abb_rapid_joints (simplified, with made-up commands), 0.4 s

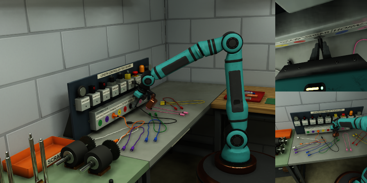R joints -30 -1 118 -16 34 -151, 646 295 65, 49 10 -86, 21 -98 0, 13. Camera -694 1761 668, 64 -72 -25, -75 -65 -5
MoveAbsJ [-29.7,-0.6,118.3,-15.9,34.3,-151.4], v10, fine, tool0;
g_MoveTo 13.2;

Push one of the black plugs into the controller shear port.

MoveAbsJ [-29.5,-0.2,117.9,-16.0,33.7,-151.6], v20, fine, tool0;
g_MoveTo 0.2;
